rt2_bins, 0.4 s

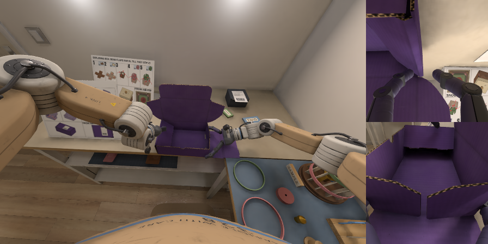R 445 -110 821, 4 91 -40, 100 -5 0, 126, tips 0 -91 135, 0 83 139. L 470 129 896, 71 -2 -70, 4 100 1, 31, tips 0 17 146, 0 -30 152. Base. Head 0 49. Camera 99 0 1363, 66 0 -75, 0 -100 0

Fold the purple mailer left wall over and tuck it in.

0 128 127 128 128 128 128 0 128 128 128 128 128 128 127 120 132 128 131 127 215 128 128 128 128 144 124 128 128 128 128 128
